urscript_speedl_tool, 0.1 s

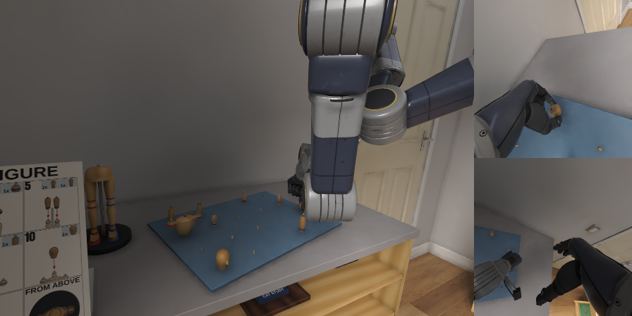R 324 26 835, 0 100 0, -19 0 98, 96, tips 15 -12 123, 21 106 124, 4 106 125, -13 107 122, -28 104 102. L 250 362 869, 0 100 0, -4 0 -100, 13, tips 15 -27 124, 15 -65 125, 7 -45 62, -10 -43 56, -22 -41 51. Base. Camera 394, 1 22 97, 100 -4 0

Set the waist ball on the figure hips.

speedl(in_tool([0.000, 0.000, 0.000, 0.00, 0.00, 0.00]), a=5) # right
rq_move(0) # right
set_thumb([0.000, 0.000, 0.000]) # right
set_index([0.000, 0.000, 0.000]) # right
set_middle([0.000, 0.000, 0.000]) # right
set_ring([0.000, 0.000, 0.000]) # right
set_little([0.000, 0.000, 0.000]) # right
speedl(in_tool([-0.060, 0.022, -0.076, 0.00, 0.00, 0.00]), a=5) # left
rq_move(255) # left
set_thumb([0.000, 0.010, 0.000]) # left
set_index([-0.005, -0.012, 0.001]) # left
set_middle([0.000, 0.005, 0.016]) # left
set_ring([0.002, 0.009, 0.012]) # left
set_little([-0.005, -0.001, 0.011]) # left
set_base([0.000, 0.000, 0.00])
